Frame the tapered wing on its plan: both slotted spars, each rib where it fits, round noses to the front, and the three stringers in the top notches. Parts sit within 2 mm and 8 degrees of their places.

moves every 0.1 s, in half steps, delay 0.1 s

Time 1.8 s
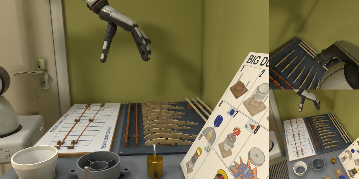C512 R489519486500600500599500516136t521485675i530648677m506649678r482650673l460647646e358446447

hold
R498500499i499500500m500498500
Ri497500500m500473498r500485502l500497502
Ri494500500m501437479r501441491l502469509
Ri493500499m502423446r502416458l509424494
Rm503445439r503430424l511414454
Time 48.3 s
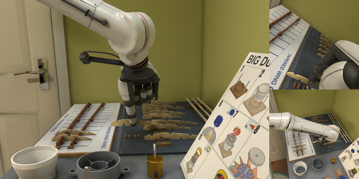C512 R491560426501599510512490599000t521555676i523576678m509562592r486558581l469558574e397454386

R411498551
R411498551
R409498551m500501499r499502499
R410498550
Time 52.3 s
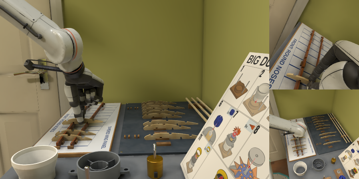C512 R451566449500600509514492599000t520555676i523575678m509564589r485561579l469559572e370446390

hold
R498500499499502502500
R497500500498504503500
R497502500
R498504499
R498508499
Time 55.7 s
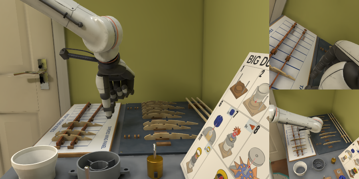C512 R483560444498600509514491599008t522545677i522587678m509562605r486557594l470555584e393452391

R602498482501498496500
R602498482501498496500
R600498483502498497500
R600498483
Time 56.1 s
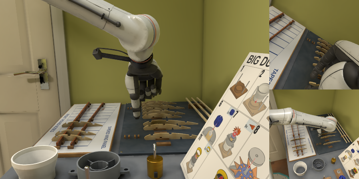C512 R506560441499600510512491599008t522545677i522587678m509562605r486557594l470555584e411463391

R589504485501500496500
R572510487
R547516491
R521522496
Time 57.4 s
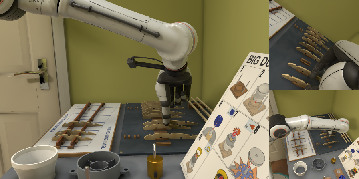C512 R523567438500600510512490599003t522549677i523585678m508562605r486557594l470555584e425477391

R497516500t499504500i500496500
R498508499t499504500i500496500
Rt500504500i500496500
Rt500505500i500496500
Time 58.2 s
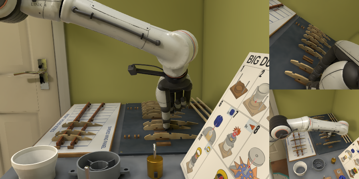C512 R523570438500599511512490599000t521555678i523577679m509562605r486557594l470555584e426478391

R496472502t501508497i501493497m500499495r500500496l501501496
R482458507t501509497i501492497r500500496
R465452513m500500495r500500496l501501496
R439464524m500500495r500500496
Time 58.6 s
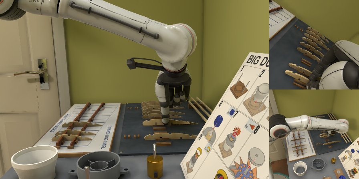C512 R520563439500599511512489599000t521556677i523577678m509561601r486557589l470556581e421473391

R418482536t501508498r500501496l500501497
R407494540m500500496r500501496l500501497
R408496538m500500496r500501496l500501497
R408498538
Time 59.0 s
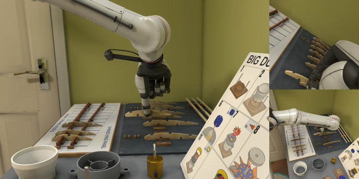C512 R503560447501599511512490599000t521556677i523577678m509561595r486558584l470558576e407460394

R408498538m500501496r500501497l500501497
R405498539
R408498538m500501497r499502498
R408498538m500502498r499502498
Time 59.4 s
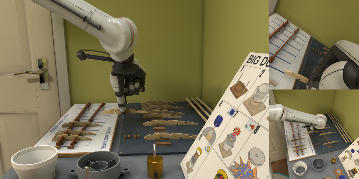C512 R483560455501599510512490599000t521556677i523577678m509563591r486559581l469559573e392452395

R408498538
R408498538
R409500537
R424504530
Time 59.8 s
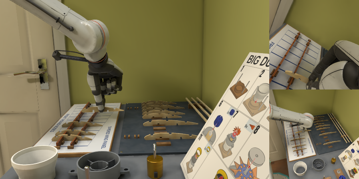C512 R463560464500599510512490599000t521556677i523577678m509564589r486560580l469559572e378447394

R443508522
R468514513
R485518504
R496512499
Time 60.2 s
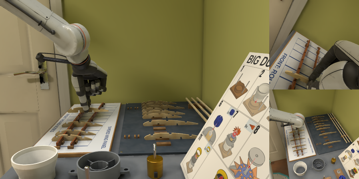C512 R452563469500599510512490599000t521556677i523577678m509564589r486560580l469559572e374447394

hold
hold
R498498499
hold
R498500499498500499500
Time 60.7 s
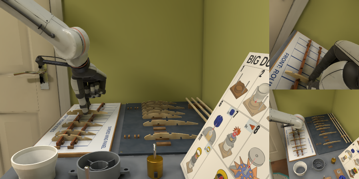C512 R452564469500599511512490599000t521556677i523577678m509564589r486560580l469559572e374447394

R500502497496500499500
R500506497
R500510500
R498510499
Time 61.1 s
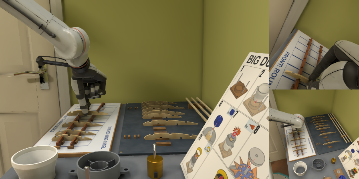C512 R452566469500600508512492599000t521556677i523577678m509564589r486560580l469559572e375447395

R498508499
R500508497500500500500
R500510497
R498510499
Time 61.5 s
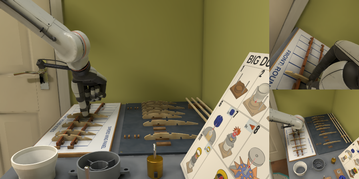C512 R452568469500600508512492599000t521556677i523577678m509564589r486560580l469559572e376447395

R498508499
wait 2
Rt500506498i501494498
Rt500502499i500498499
Rt500499500i500501500
Rt500499500i500501500
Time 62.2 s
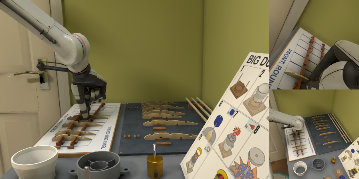C512 R452569469500600508512492599000t521555677i523577678m509564589r486560580l469559572e377447395

Rt500498500i500502500
Rt500498500i499503500
Rt500493500i499506500m500499502r500499502l500499502
Rt501492500i499508500m500501505r501496504l500500504
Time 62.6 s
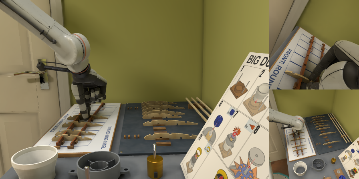C512 R452569469500600508512492599000t521552677i523580678m509564590r486560580l469559573e377447395

Rm500499507r500498508l500499505
Rm500498511r500499506l501497508
Rt500499500r500500504
Rm499501505r500500503l501499503
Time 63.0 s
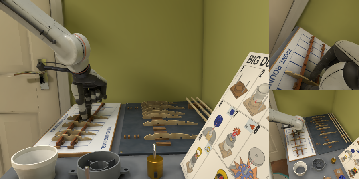C512 R452569469500600508512492599007t522546677i522587678m509562601r486557588l469556581e377447395

R500496497m499500503r500500503l501500503
R500482497m500500503r500500503
R504466501r500500503
R528458506499500502500m500500502r500500503
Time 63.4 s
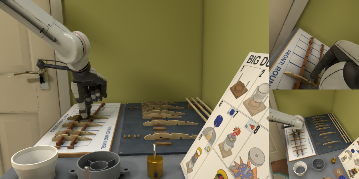C512 R452565469500600508512492599008t521546677i522587678m509562605r486557592l470556584e375447395

R555458514499500504500
R580472520502500507500
R592490524503500510500
R596500525502500511500
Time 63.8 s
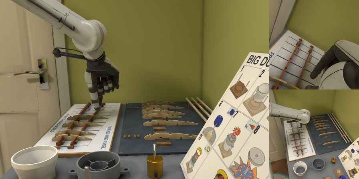C512 R468560473495599509512492599008t521546677i522587678m509562606r486557594l470556584e388451399

R599500525501500508500
R599498525504502508500
R598498526504502508500
R592500524502500507500
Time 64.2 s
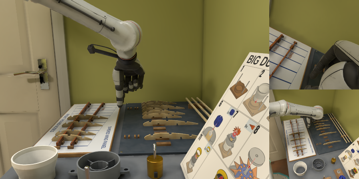C512 R489560479486599509513492599008t521546677i522587678m509562606r486557594l470556584e409464406

R592498524502500507500
R581498522504502505500
R573500520502502504500
R564500518503502502500
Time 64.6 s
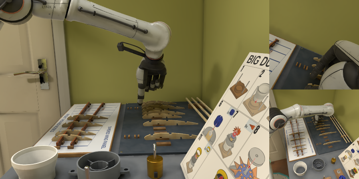C512 R507560485480598510513493599008t521546677i522587678m509562606r486557594l470556584e425482411

R558506516
R550514513
R531520509501500498500
R513522502
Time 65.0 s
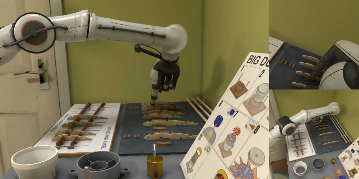C512 R518563488479597510513493599008t521546677i522587678m509562606r486557594l470556584e435500413

R503512500
hold
hold
hold
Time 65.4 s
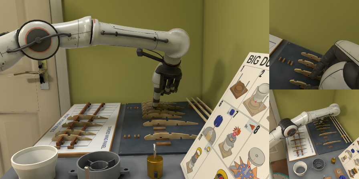C512 R519565488479597511513492599008t521546677i522587678m509562606r486557594l470556584e435501413

hold
hold
R497498498
hold
hold
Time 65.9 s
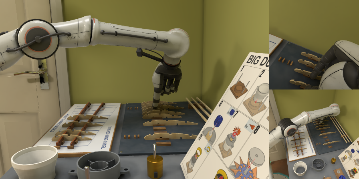C512 R519565488480597511513492599008t521546677i522587678m509562606r486557594l470556584e435500413

R497510498t500503500i500499500
R497522498t500506500i500496500
R497522498
R500514497t500505500i500496500
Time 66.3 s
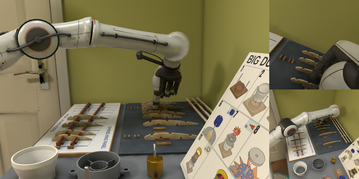C512 R519569488480597511513492599001t522550677i522584678m509562606r486557594l470556584e435501413

R500506497t500505500i501496500
Rt500505500i501496500
Rt500505500i501496500
Rt500506499i500496500
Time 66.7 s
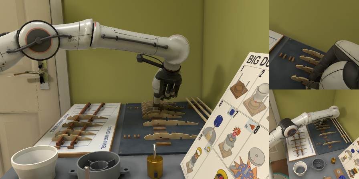C512 R519570488480597511513492599000t522555677i523580678m509562606r486557594l470556584e435501413

Ri500496500
R497496498i500498499m500500499
R497484498t500507498i501494498m500500496r500500497l500500498
R495468496t501508497i501493497m500499495r500500496l501500496
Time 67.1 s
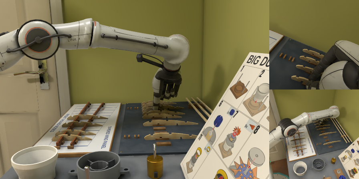C512 R519569488480597511513492599000t521557677i523579678m509562604r486557593l470556584e435501413

R483454482t500509497m500500495r500500496
R469452464i501492498m500500495r500500496l501501496
R456464449i501493498m500500496r500500496l501501496
R447484437t501508498m500500496r500501496
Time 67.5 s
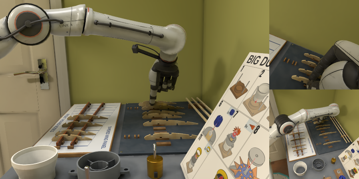C512 R513560481480597511514492599000t521557677i523578678m509562598r486557587l470557579e429486409

R439494431m500500496r500501496l500501497
R432496424m500500496r499501496l500501497
R429498418m500500496r499501496l500501497
R429498418m500500496r499501497l500501497
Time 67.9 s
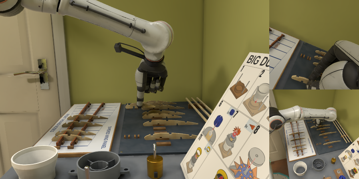C512 R499560465481597512514491599000t521557677i523578678m509562593r486558582l470558575e416469401

R430500420
R430498420m500501497r500502498l500501498
R430498420
R430498420
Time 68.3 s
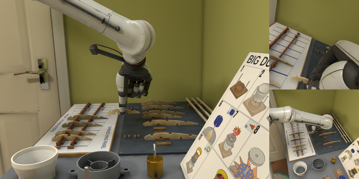C512 R484560448481598512514491599000t521557677i523578678m509564590r486560580l469559572e403458393

R430500420
R430500420
R432500421
R432498421
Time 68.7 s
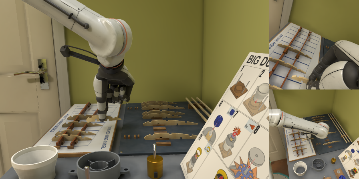C512 R469560430481598512514491599000t521557677i523578678m509564589r486560580l469560572e391451387

R432498421
R430500420
R439504431
R451508443
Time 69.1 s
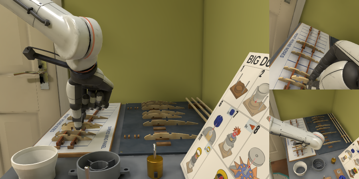C512 R454560414482598512514490599000t521557677i523578678m509564589r486560580l469560572e380448384

R466514459
R483520480
R493518492
hold
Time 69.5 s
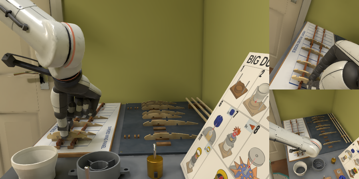C512 R449564409480597511514491599000t521557677i523578678m509564589r486560580l469560572e379447383

hold
hold
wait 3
R500500500
hold
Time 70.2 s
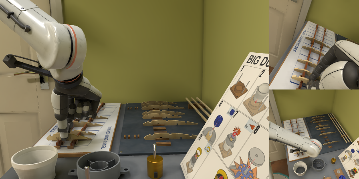C512 R450564408480597511513492599000t521557677i523578678m509564589r486560580l469560572e379447383

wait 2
R498500499
R497500498
R498504496500502497500
R500508497
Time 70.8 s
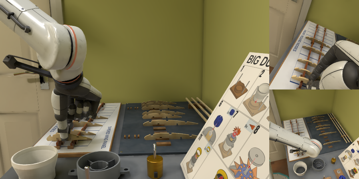C512 R450565408481598511514492599000t521557677i523578678m509564589r486560580l469560572e379447382

R498508499500500500500
R499508502
R500510500
R498510499
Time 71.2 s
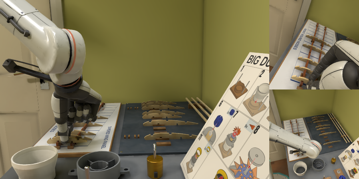C512 R450567408480597511514492599000t521557677i523578678m509564589r486560580l469560572e380448382

R498508499
R498508499
R498508499
hold
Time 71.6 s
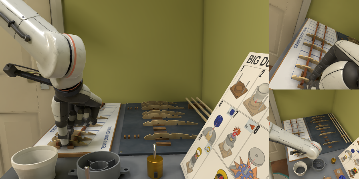C512 R450569408480597511514492599000t521557677i523578678m509564589r486560580l469560572e381448382

hold
Rt500507498r499501499
Rt500503499i500497499r500501500
Rt500499500i500501500r500499500
Rr500499500
Rt500498500i500502500
Rt500498500i500502500
Rt500496500i499503500
Rt500489500i499509500m500500503r500500505l500499502
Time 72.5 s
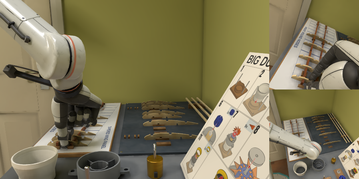C512 R450569408481598511514492599000t522555677i523580678m509564589r486559580l469560572e381448382

Rt500488500i499507500m500498510r500499505l501497507
Rt499489499i499504500m500499507r500498510l501498505
Rt500498500m500497507l501498508
R500488500t500502500m500498506r500499506
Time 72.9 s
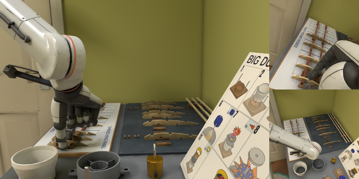C512 R450569408481598511514492599011t521543676i522588678m509562597r486558588l469557578e381448382

R500472500l501499506
R516460502r500500503l500500503
R541458506500500497500m500501502
R566468510501500496500l500500501
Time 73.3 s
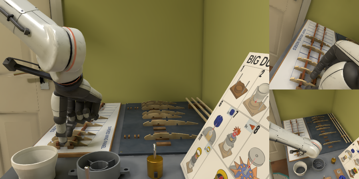C512 R452563408481598511514492599007t521545677i522587678m509560603r486557593l469556584e380448382

R583484510499500494500i501500500m499501502
R590496510500500493500m499501502
R592500512502500491500l501500500
R592498512501500488500i499500500m500501501
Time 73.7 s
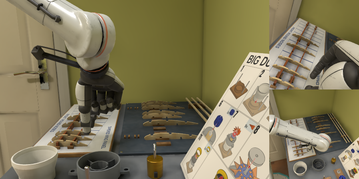C512 R471560411485598510513492599008t521545677i523587678m509561605r486557593l469556585e393452382

R592498512501500488500
R592498512501502488500
R592500512500502487500
R592498512500500487500
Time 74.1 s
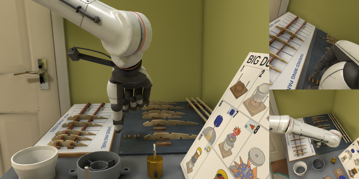C512 R492560414491599511513491599008t521545677i522587678m509562606r486557593l470556585e406459382

R593498510501500488500
R593498510501502488500
R592500512501502488500
R580506510
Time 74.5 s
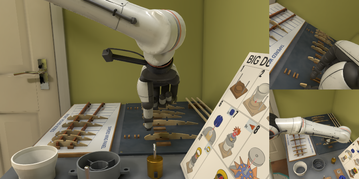C512 R513560416497599511512490599008t521545677i522587678m509562606r486557593l470556585e419470382

R560514508
R536518505
R517522500
R504516498501500496500
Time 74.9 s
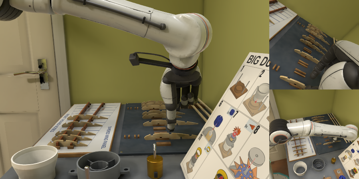C512 R525563418498599511512490599008t521545677i522587678m509562606r486557593l470556585e427479383

R498506499
hold
R498498499
Rt500501500i501499500
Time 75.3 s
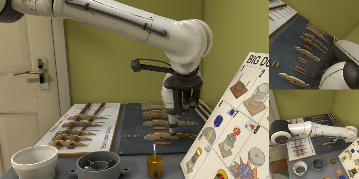C512 R525565418500599511512489599008t521545677i522587678m509562606r486557593l470556585e427478382

R498506499t500505500i501494500
R497518500t500505500
R497524500t500505500i500494500
R498518499t500505500i500494500
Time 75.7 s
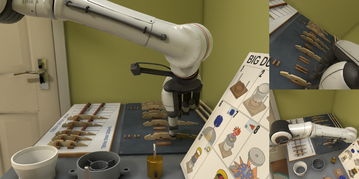C512 R525568418500599511512489599000t522550677i523582679m509562606r486557593l470556585e427479382

R498510499t500505500i500494500
Rt500505500i501494500
Rt500505500i501495500
Rt500502499i501496498
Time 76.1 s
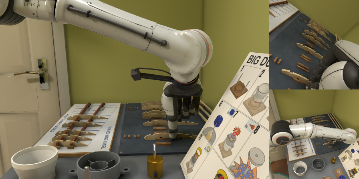C512 R525570418500599511512489599000t522555677i523577679m509562606r486557593l470556585e428480382

Rt500506498i501492497m500500496r500500497l500500497
Rt501508497i501493497m500499495r500500496l501500496
R498490499t501511496i501496498r500500496
R498476499t501510497m500500495r500500496l501501496
